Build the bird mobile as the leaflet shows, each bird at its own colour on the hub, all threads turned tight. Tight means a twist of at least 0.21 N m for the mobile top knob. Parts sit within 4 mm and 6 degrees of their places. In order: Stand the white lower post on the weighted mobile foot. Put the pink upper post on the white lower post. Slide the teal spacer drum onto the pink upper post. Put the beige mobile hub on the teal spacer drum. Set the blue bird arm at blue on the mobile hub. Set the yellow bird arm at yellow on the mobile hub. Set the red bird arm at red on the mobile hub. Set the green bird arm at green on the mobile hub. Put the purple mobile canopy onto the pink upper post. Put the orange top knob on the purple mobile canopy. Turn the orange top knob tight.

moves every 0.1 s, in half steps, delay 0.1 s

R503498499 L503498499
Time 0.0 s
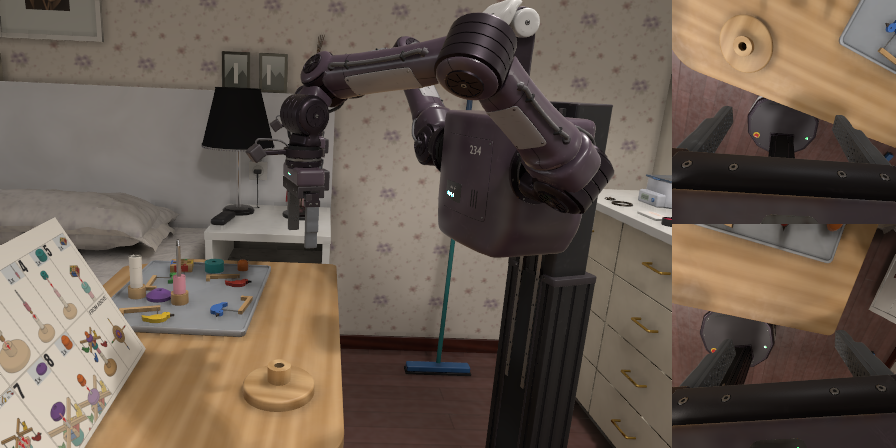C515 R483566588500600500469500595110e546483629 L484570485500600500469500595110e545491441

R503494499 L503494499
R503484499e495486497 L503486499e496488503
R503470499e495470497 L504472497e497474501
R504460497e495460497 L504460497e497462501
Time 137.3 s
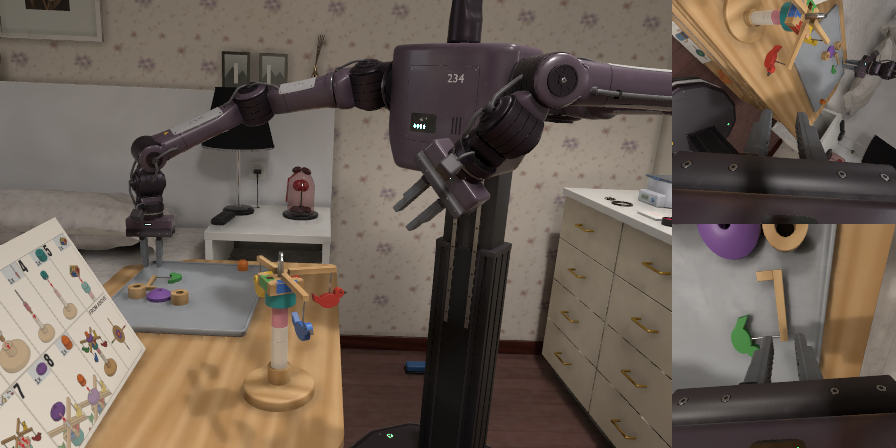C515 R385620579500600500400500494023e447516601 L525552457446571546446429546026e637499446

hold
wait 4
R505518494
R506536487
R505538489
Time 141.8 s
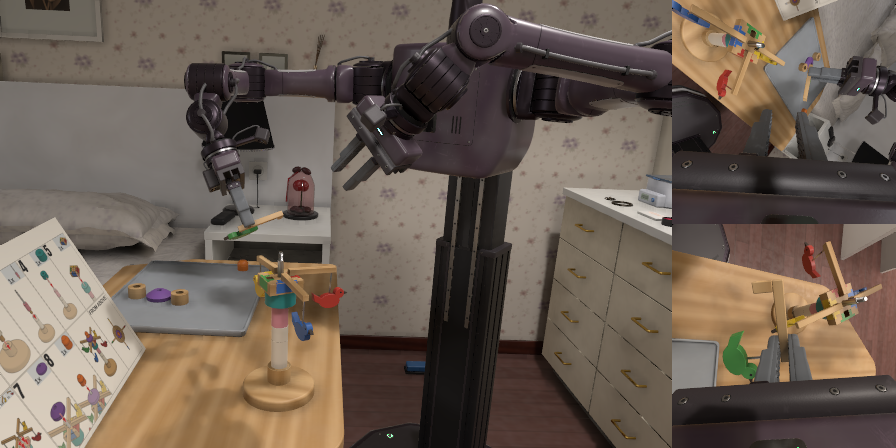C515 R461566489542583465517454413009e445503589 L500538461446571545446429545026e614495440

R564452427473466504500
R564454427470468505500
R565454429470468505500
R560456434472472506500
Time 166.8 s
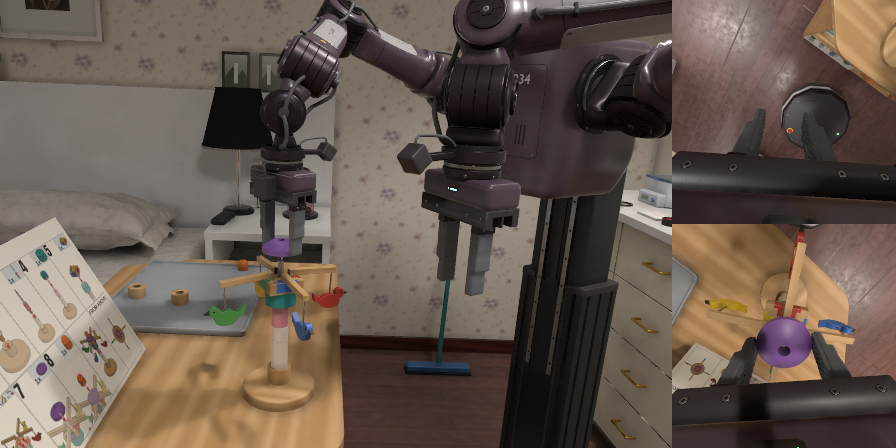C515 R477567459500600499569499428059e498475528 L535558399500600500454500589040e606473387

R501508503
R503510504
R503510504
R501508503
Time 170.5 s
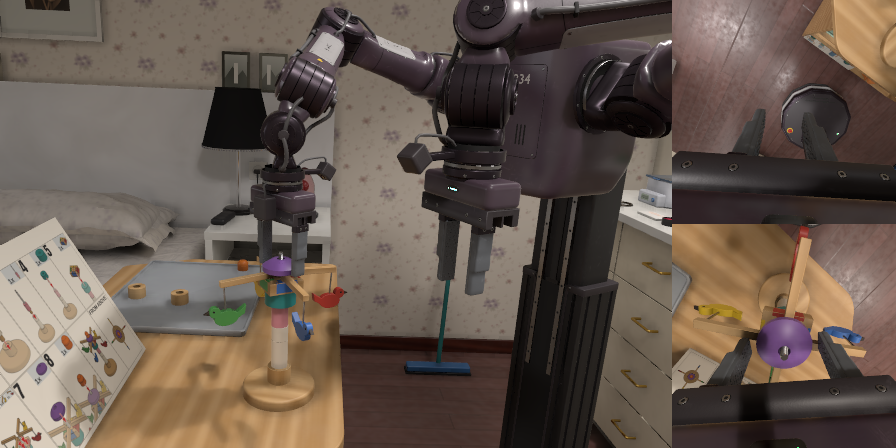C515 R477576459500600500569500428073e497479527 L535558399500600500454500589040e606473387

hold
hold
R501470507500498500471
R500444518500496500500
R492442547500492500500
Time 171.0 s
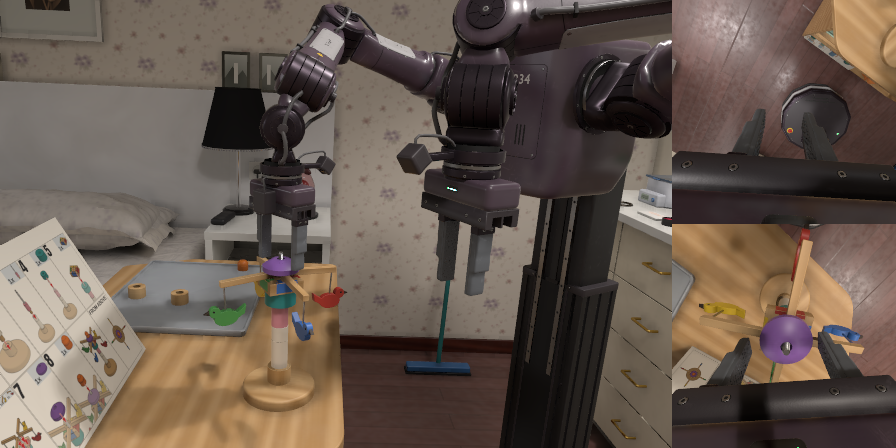C515 R477571459500600500570500428073e497478528 L535558399500600500454500589040e606473387

R484458581500488500500
R477478598498486499500
R474496605500486500500
R475508604500486500500
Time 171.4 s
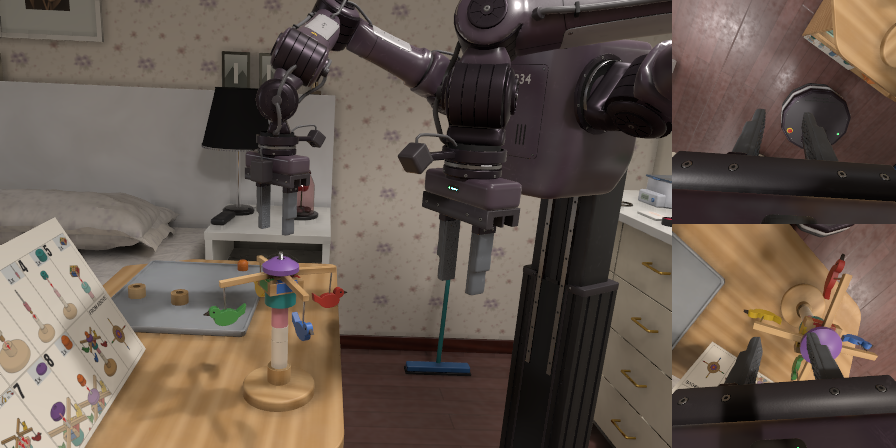C515 R473564476500600499576499435044e495471543 L535558399500600500454500589040e606473387

R478514601501486498500e499498573
R478520601501486498500e502500568
R477524600500486500500e500516572
R477526600500486500500e500530576
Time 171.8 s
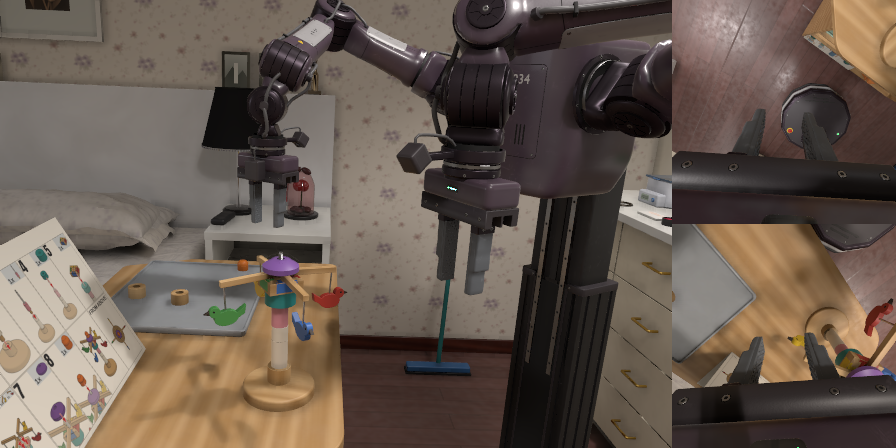C515 R467568498500600499583499444044e495470562 L535558399500600500454500589040e606473387

R478528601502486501500e503534571
R477530598502486501500e506536568
R477532598500486500500
R477534598500488500500e514536561
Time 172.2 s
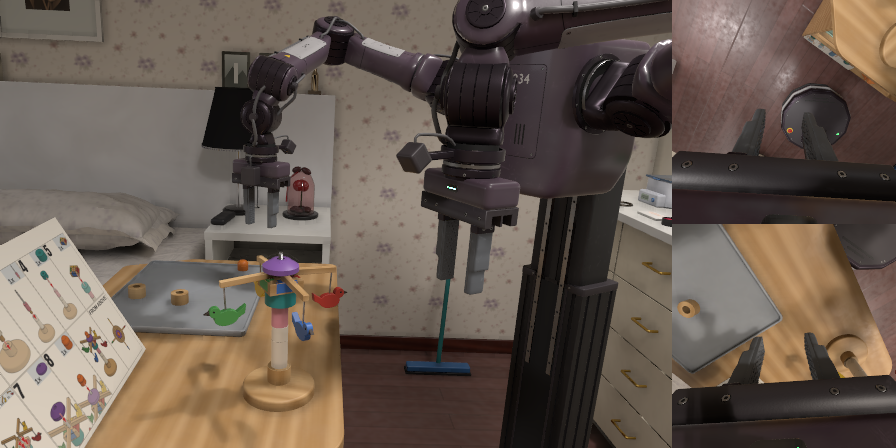C515 R461574520500600499588499453044e495477579 L535558400500600500454500589040e606473387

R478532597500488500500e516538557
R478534597502486501500e516536548
R477536594501486503500e518538545
R479538595500486500500e520536541
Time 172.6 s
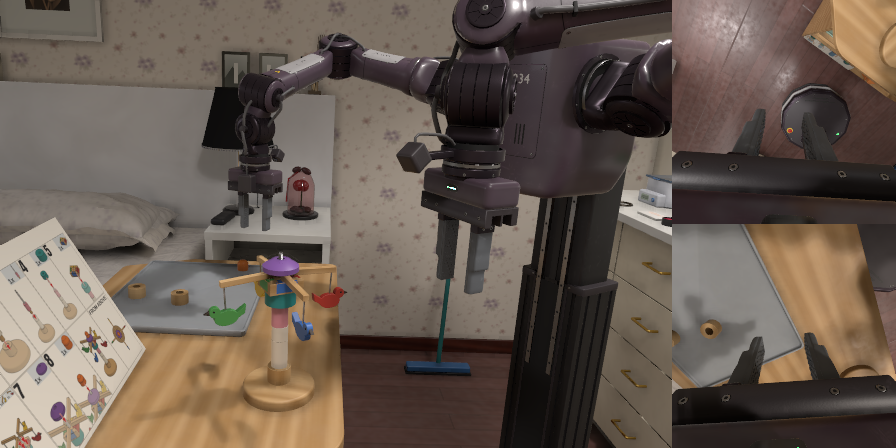C515 R455582541500600500593499463044e500485593 L535558400500600500454500589040e606473387

R479538595500486500500e520536537
R477538594502486501500e515534528
R480538593502486501500e515528523
R478540592499486502500e514524521
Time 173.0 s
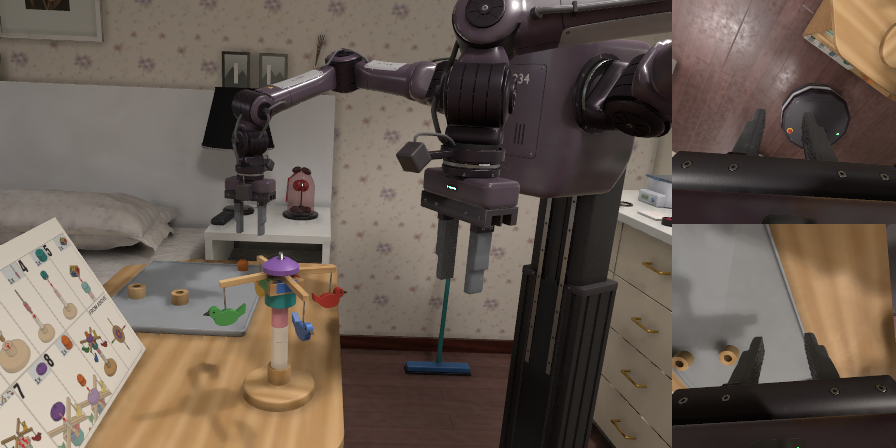C515 R450591562501600500596499473044e504493603 L534558400500600500454500589040e606473387

R478540592499486502500e509526513
R479542590502486501500e501524503
R479544590502486501500e495520497
R480544589500486500500e491524491
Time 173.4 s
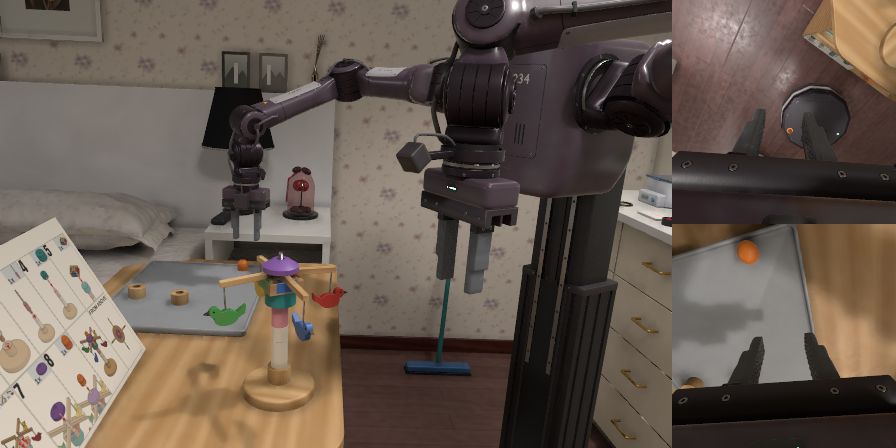C515 R444601582501600500599499483044e507499606 L535558400500600500454500589040e606473387

R481546587500486500500e487522482
R483546579501488503500
R485542571501490503500
R491542549500492500500
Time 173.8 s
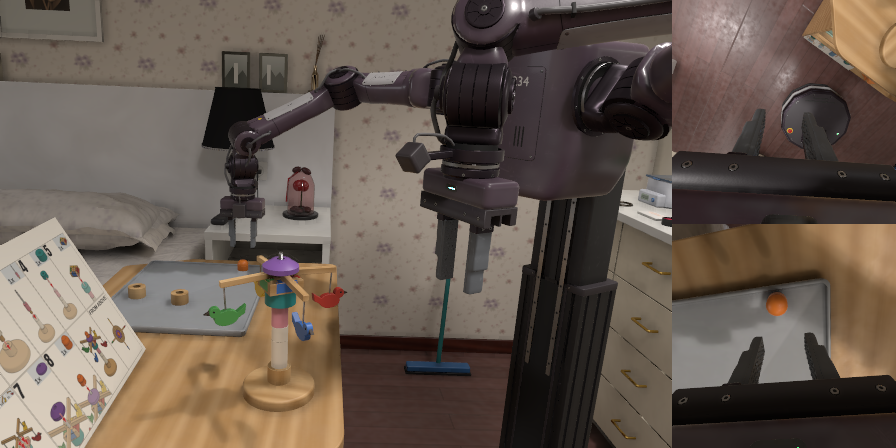C515 R440610599500600499600499492044e505504604 L534558400500600500454500589040e606474387

R496538525500494500500
R500520509
R502504501
hold
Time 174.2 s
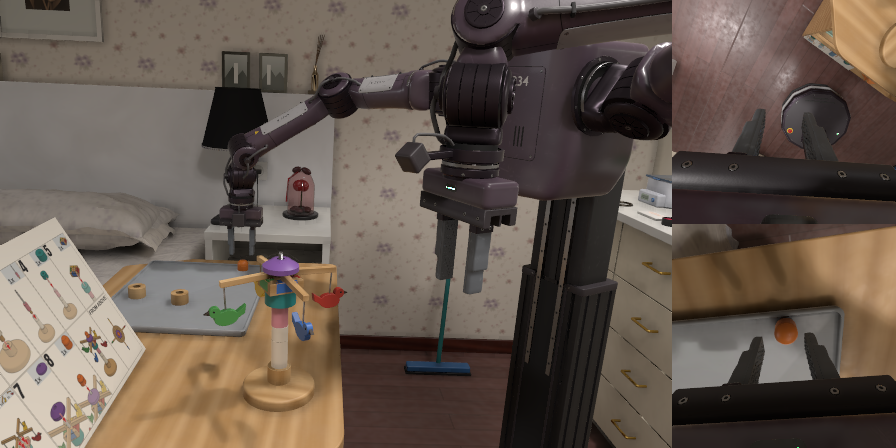C515 R438618606501600499600499497044e502508600 L534558400500600500454500589040e606474387

hold
hold
hold
R504496497
R504496496
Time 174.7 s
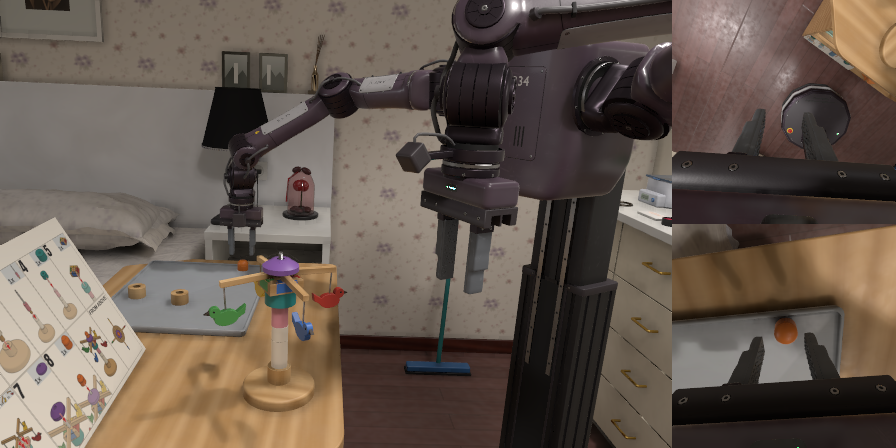C515 R438618606501600499600499496044e502508600 L534558400500600500454500589040e606474387

hold
hold
R503520499
R503544499501500503500
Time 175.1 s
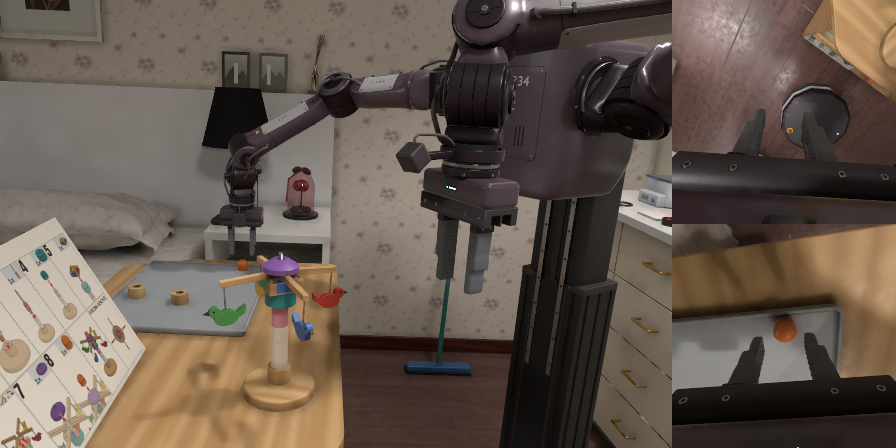C515 R438619606500600499600500496044e502508600 L535558400500600500454500589040e606474387

R505546498
R503532499
R503514499
hold
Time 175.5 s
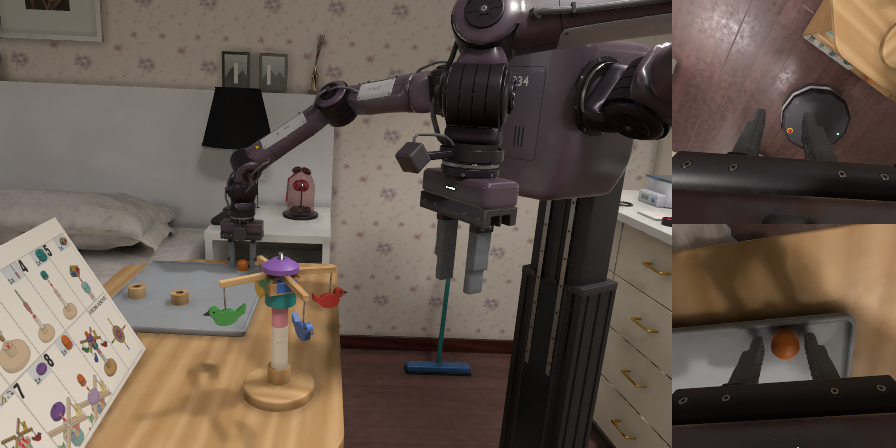C515 R438628606500600500600500496044e501513597 L534558400500600500454500589040e606474387

hold
R503496499500500500460
R503498499500500500460
R503500499500500500460
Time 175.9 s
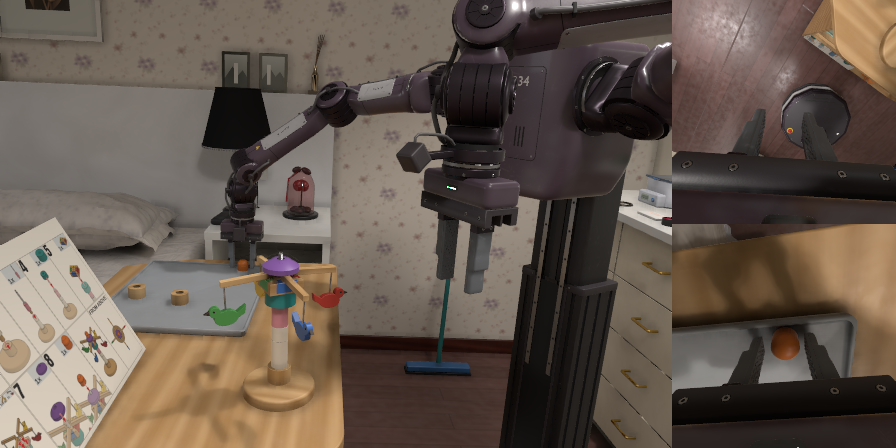C515 R438628606500600500600500496044e501514596 L535558400500600500454500589040e606474387

hold
R503498499500500500465
hold
hold
hold
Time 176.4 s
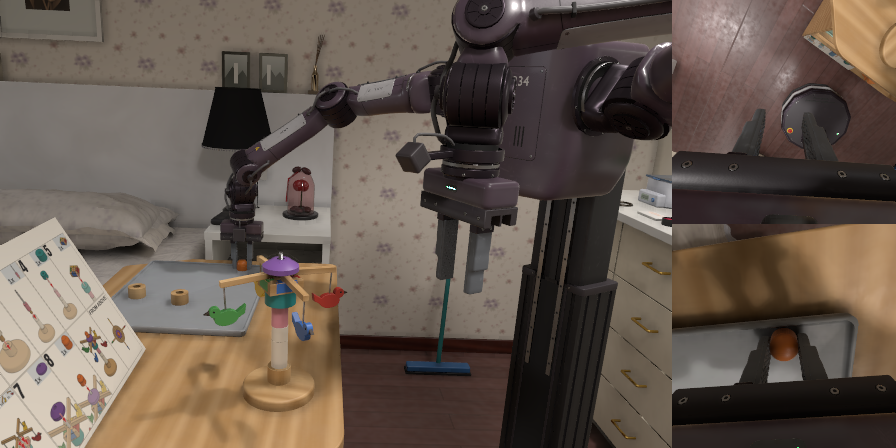C515 R438628606500600500600500496029e500514596 L534558400500600500454500589040e606474387

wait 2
R508472484502494501500 L496510512504506511500
R512446463500488500500 L490522524507512521500
R518436437500484500500 L491526527510514525500
R523440418500480500500 L489524526509514527500e532524489
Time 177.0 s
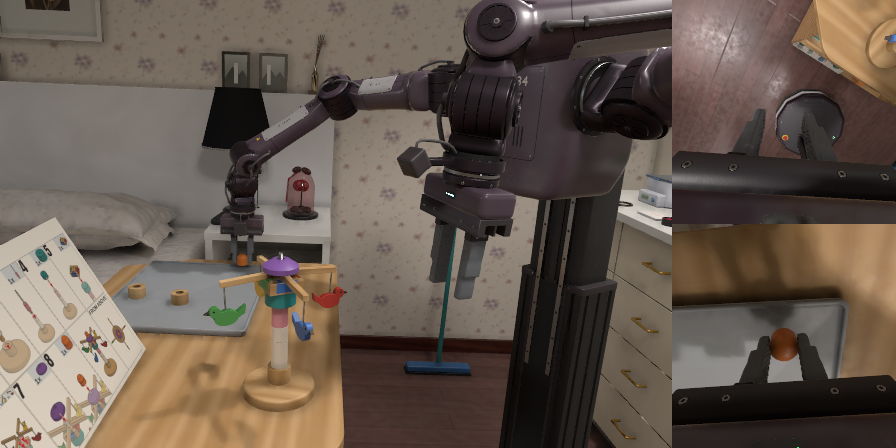C515 R439623602500600500600500501029e502509600 L533560403493600503458494591040e610477386

R523446406500476500500 L487522527507514526500e532524489
R521450405501476498500 L486522529507516526500e532538489
R521454405501478498500 L486524529504514527500e534546490
R523452404498478499500 L486522529504514527500
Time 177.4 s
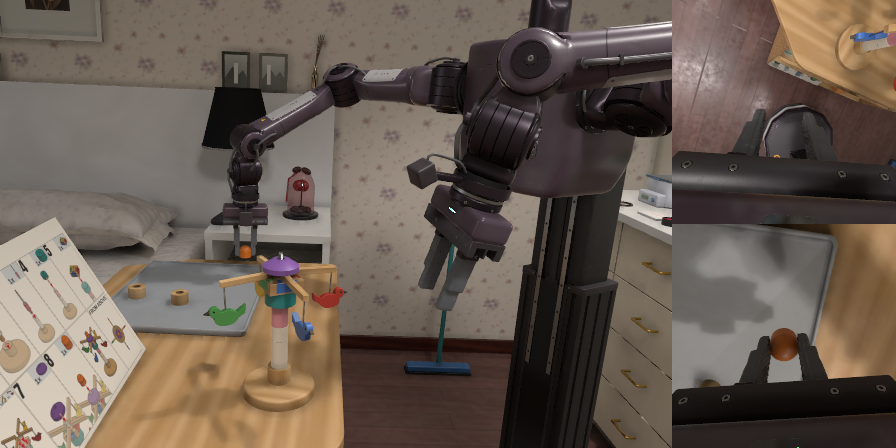C515 R444610580500600500598500520029e504502603 L529566409472595511473481594040e618484383

R525452405498478499500 L487522529504514527500
R523452404500476500500 L488522528504512527500
R524454403500476500500 L488522528504512529500
R522454403498478499500 L488520528504514529500e533536501
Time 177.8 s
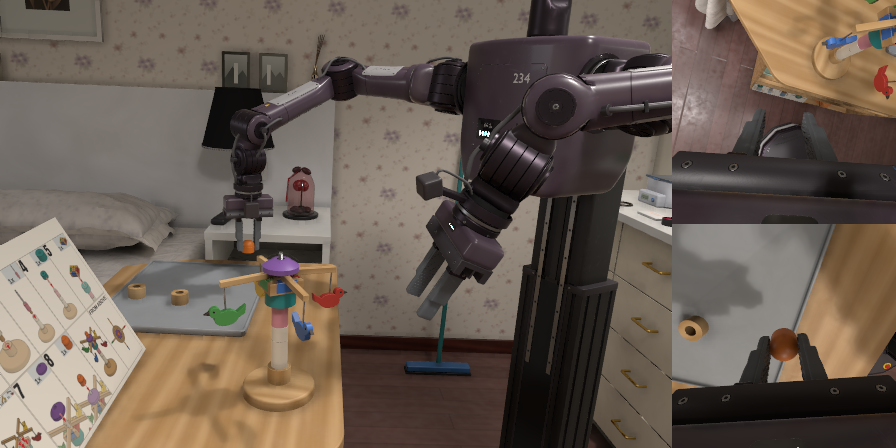C515 R449600559499600500593500537029e503498601 L525571416455588517487475596040e625492382

R522456403499478497500 L487520529504512529500
R523456404501476498500 L487520529502512528500
R523456404500476500500 L487520529502512528500
R523456404500478500500 L488520528501510530500
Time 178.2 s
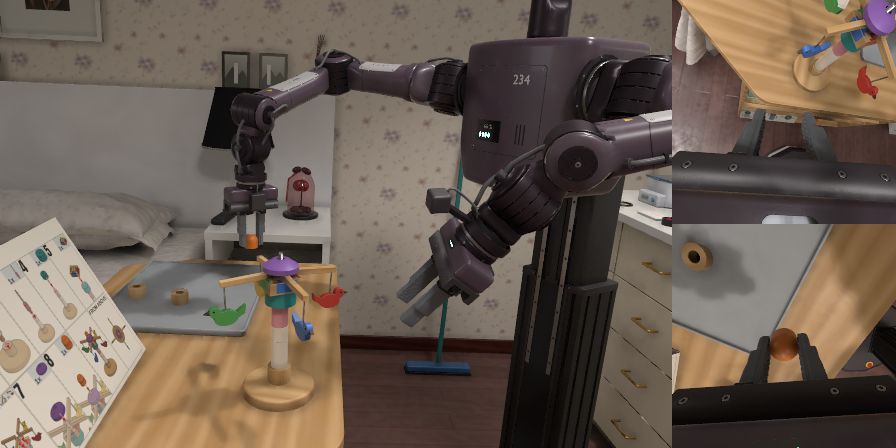C515 R454590538500600500585500553029e498495593 L522576422440576523502472596040e632498383

R524456403498478499500e474468436 L490520529499510529500
R523456404498476499500e476458427 L490520529499510529500e497524496
R523456406500476500500e480464425 L489520530501510530500e495528497
R523458404500478500500e484466420 L490520529499508529500
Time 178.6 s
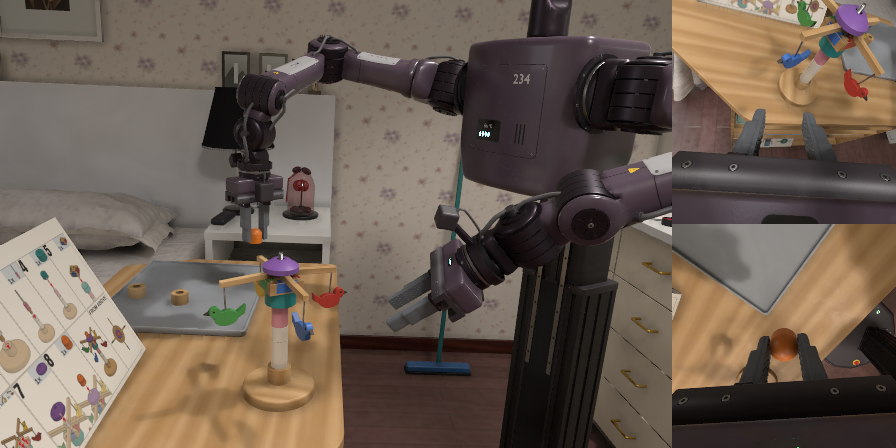C515 R459581517501600500574500567029e493488580 L519581428427562528515475596040e633503383

R522456403498478499500e490462417 L487518529498508530500
R523458406498476499500e496466415 L489518530498508530500e470532498
R523458404500476500500e502466411 L490520529496508530500e467538499
R523456404500478500500e508464408 L489520530496506530500
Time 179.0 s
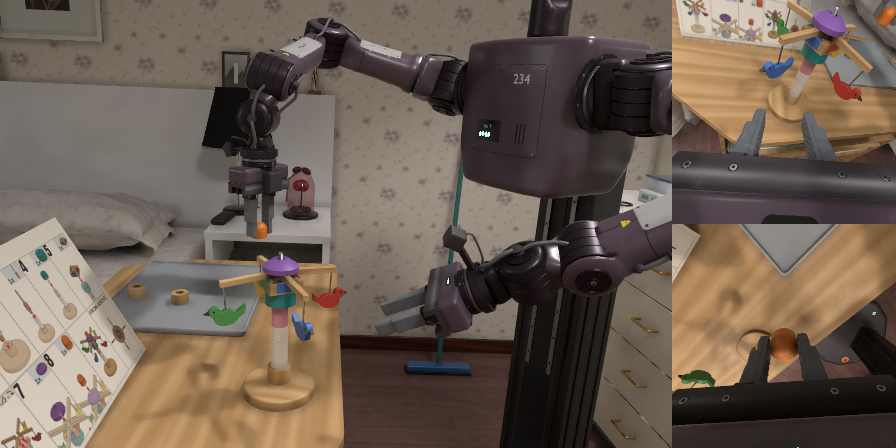C515 R464572495501600500561499579029e491480563 L516585434417545531525481595040e629508383

R523456404498478499500e514470411 L489518530498504530500
R523458406497476501500e518478411 L492518529498504530500
R521462414499478502500e527474411 L492518529496504530500
R519464422500480500500e531476417 L490516529496504530500
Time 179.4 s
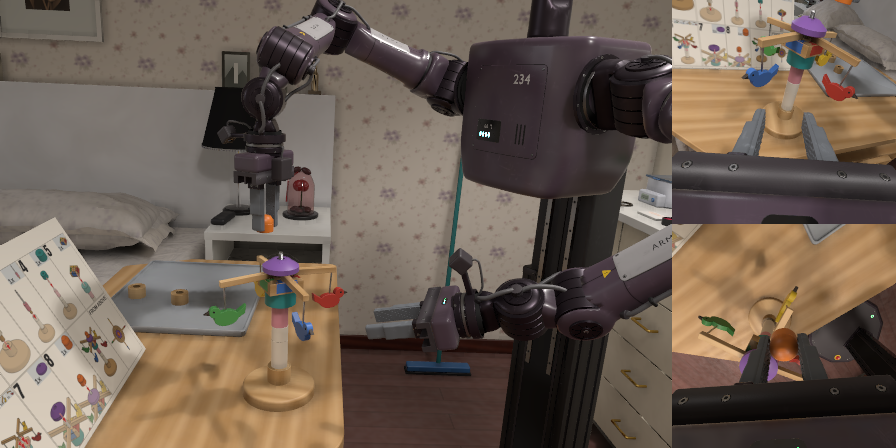C515 R469562474501600500547500588029e494473544 L513590440410527534532490594040e620518383

R516470437498484499500 L490516529496502530500
R513478453498488499500 L493514528495502527500
R507488477 L496508521496500516500
L498502508
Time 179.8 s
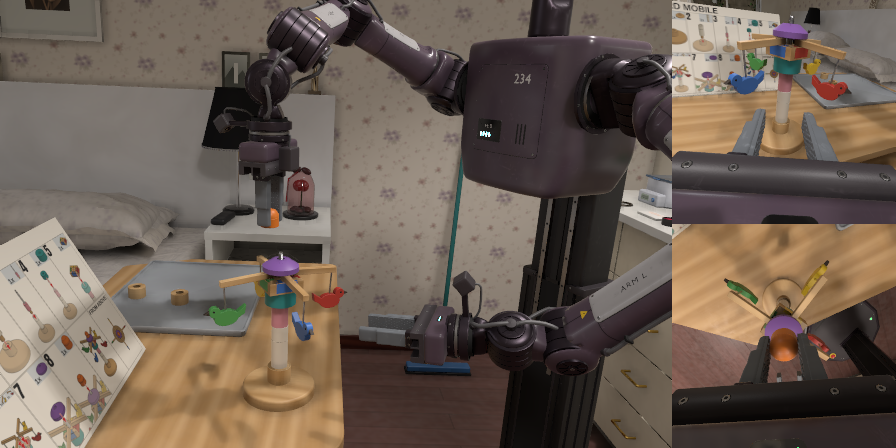C515 R472557461502600500537500593029e500469530 L511593445407510535535499593040e611529387

hold
hold
hold
hold
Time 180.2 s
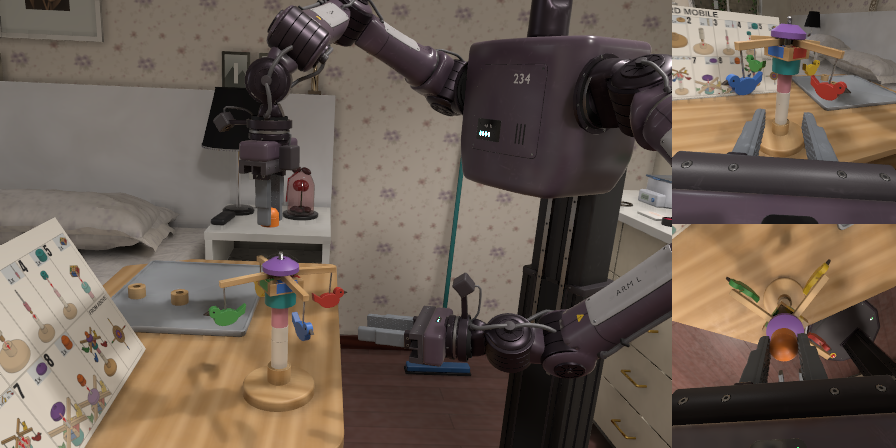C515 R472557460502600499537500593029e500469529 L511594446407508535535500594040e610531387

R500500504 L499498502
R498502508 L498498504
hold
hold
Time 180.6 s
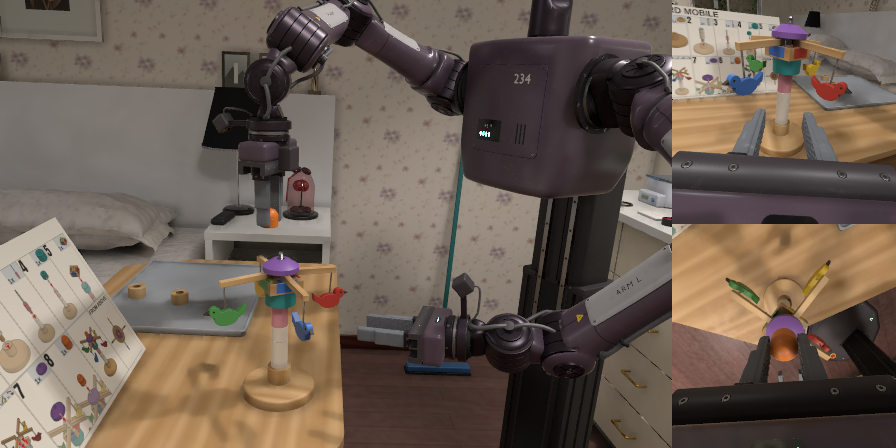C515 R472557461502600499537500593029e500469529 L511594445407508535535500594040e610531387

R503498504
hold
L493500505
L473500513
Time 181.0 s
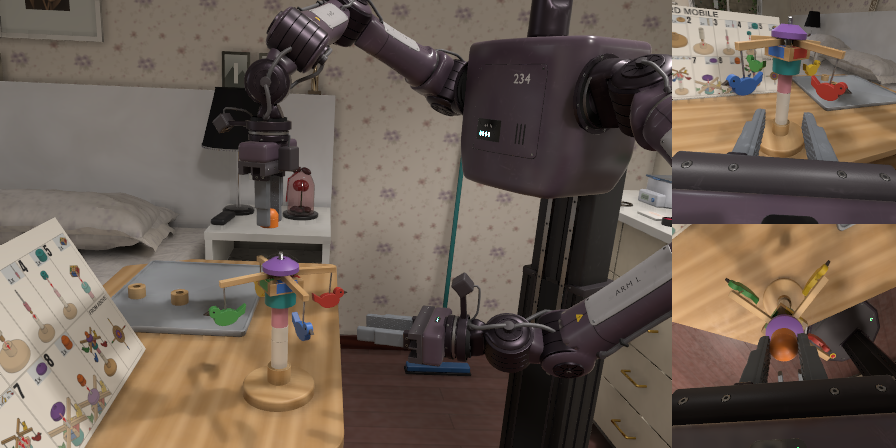C515 R472557461502600499537500593029e500469529 L511594446407508535535500594040e610531387

L450502524
L430504532
L418508535e436524526
L415506536e431522530
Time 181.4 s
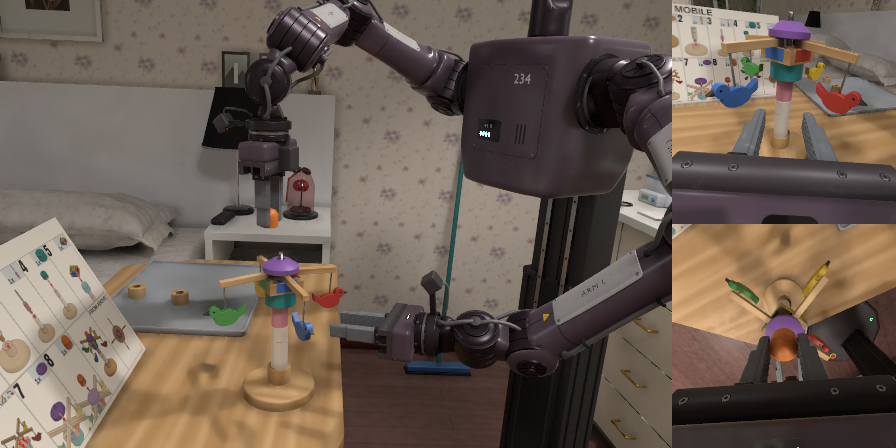C515 R472557461502600499537500593029e500469529 L498595450407508535535500594040e603535390

L422506535
L433504531501500498500
L446504527
L460502518
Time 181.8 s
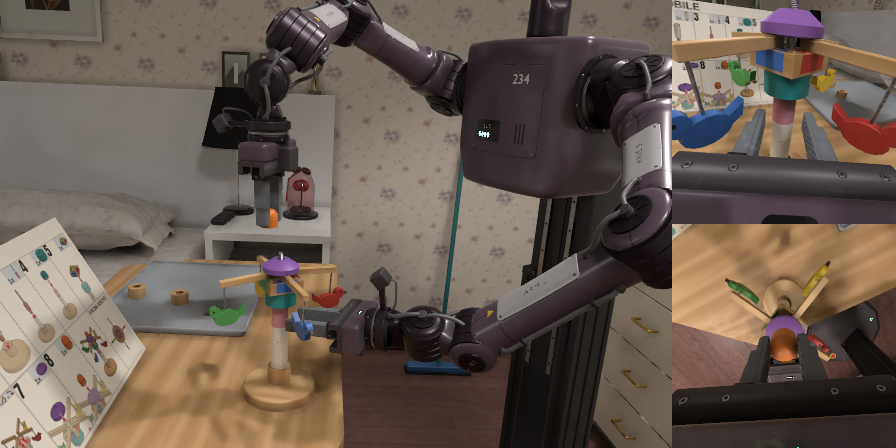C515 R472557461502600499537500593029e500469529 L481596457407508535535499594040e590540397

L474502512498500499460
L487500507
hold
hold
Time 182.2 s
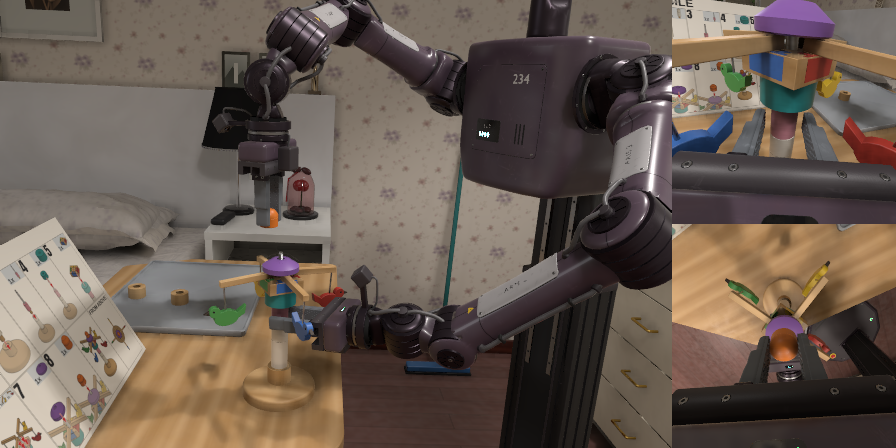C515 R472557461502600499537500593029e500469530 L476597459407509535535500594034e585541400

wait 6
L504498502
hold
hold
R515510496
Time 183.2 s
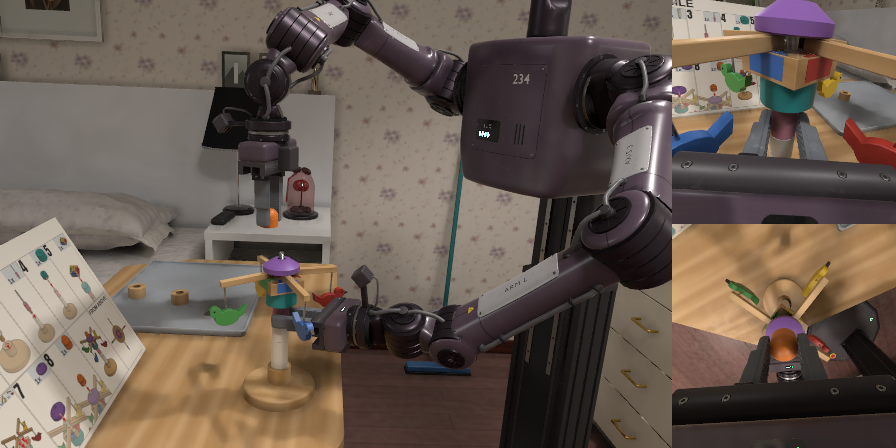C515 R472557461502600499537500593029e500469530 L476597459407509535535500594027e586541400

R530524490501500503500
R530530490
R524528492
R514526498
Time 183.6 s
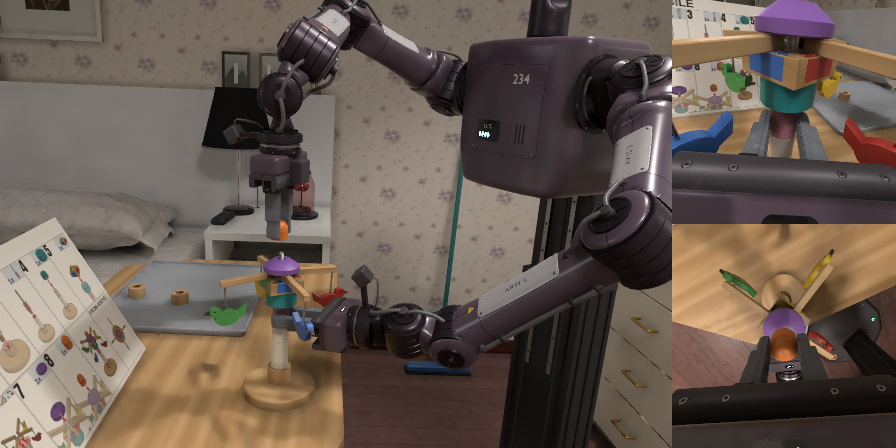C515 R477562459500600500537500593029e500471528 L476597459407509535535500594027e586541400

R505522503
R501510503
R501502503
hold
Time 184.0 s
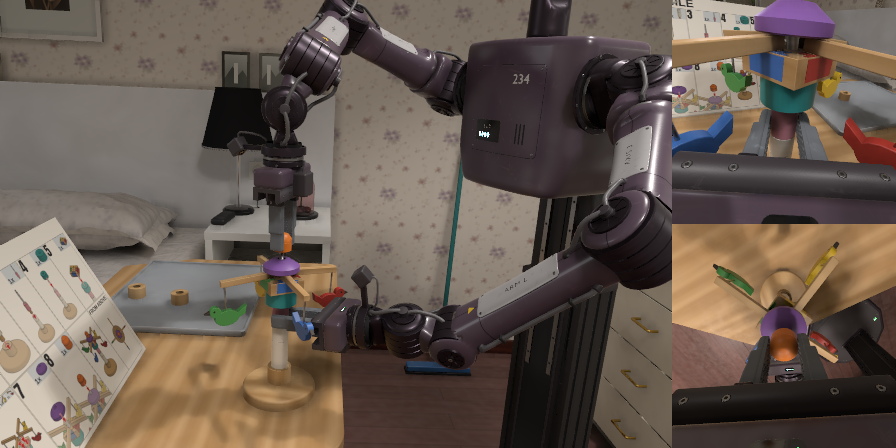C515 R478566458501600500537500593029e499473528 L476597459407509535535500594027e586541400

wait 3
R501500503
R503504504
R503508504
R501508503
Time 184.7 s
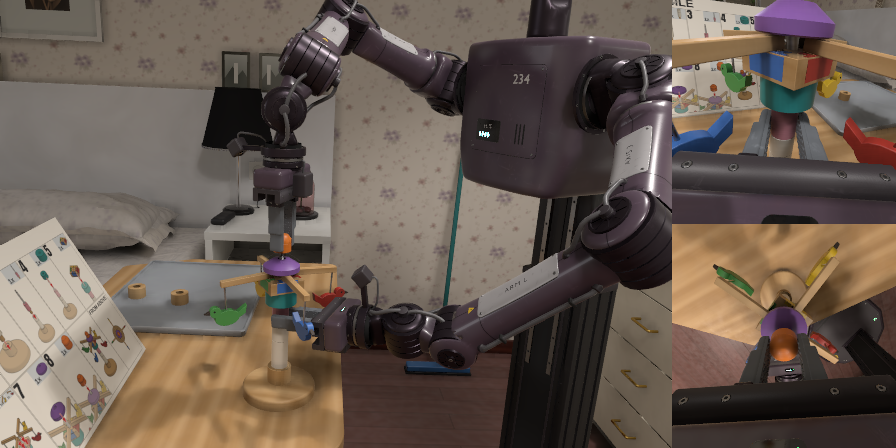C515 R478566458501600500537500593029e499474528 L476597459407509535535500594027e586541400

R502510501
R502510501
hold
R503502504
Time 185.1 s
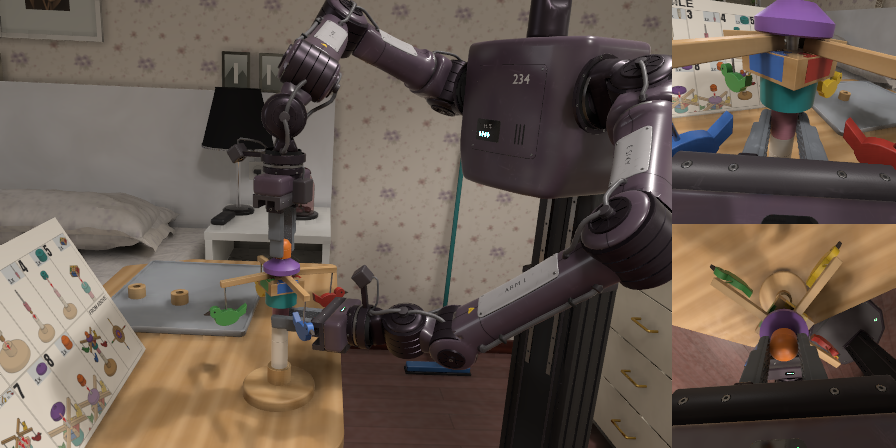C515 R478569458500600500537500593029e499475527 L476597459407509535535500594027e586541400

hold
hold
R501498503
hold
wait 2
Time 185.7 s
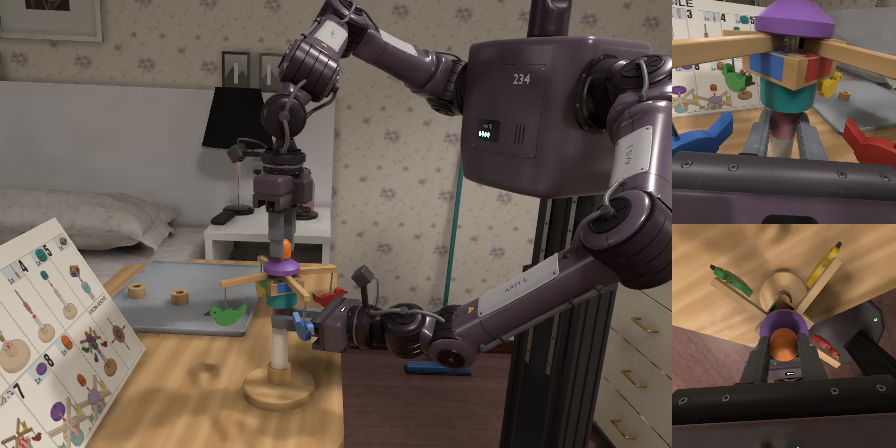C515 R478569458501600500537500593029e499475527 L476597459407509535535500594027e586541400

R504500502500508500504
R504500502500548500500
R504502502500590500500
R501502503500608500500e491526500 L501498503500500500500
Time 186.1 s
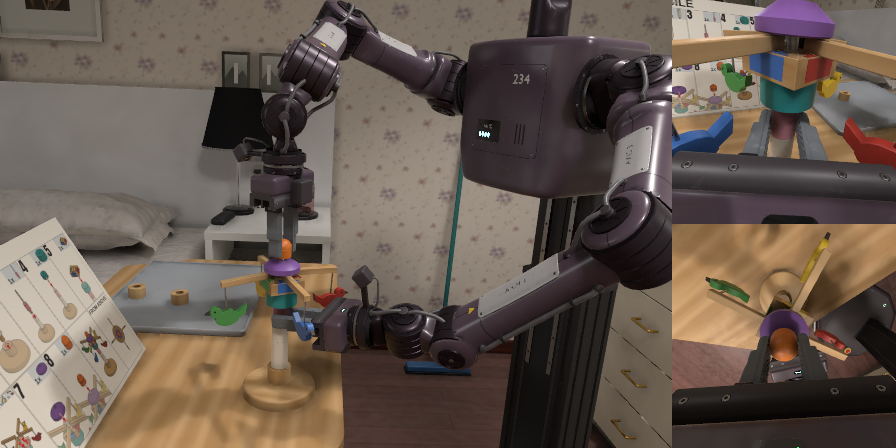C515 R478569458500600500559500581029e498476527 L476597459407509535535500593027e586541400

R501502503500612500500e496518496
R501502503500614500500e500508496
R504502502500614500500e500506496
R504502502500614500500e500506496
